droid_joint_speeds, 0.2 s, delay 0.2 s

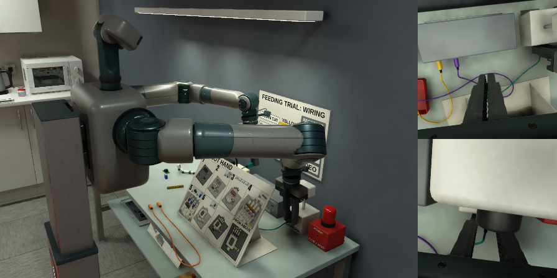R joints 91 29 -123 88 86 -54 60, 667 -199 854, 10 0 -99, 2 -100 0, 29. L joints 85 21 -87 93 85 -81 73, 642 12 1024, 7 -17 -98, 2 -98 17, 3. Torso joints 790. Base. Camera -251 -1089 1638, 49 80 -34, 86 -51 1

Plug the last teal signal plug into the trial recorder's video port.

[0.05, 0.01, 0.00, 0.04, 0.02, -0.03, 0.02, 0.75, -0.05, 0.03, 0.04, 0.02, 0.00, 0.08, -0.01, 1.00, 0.002, 0.000, 0.000, 0.00]
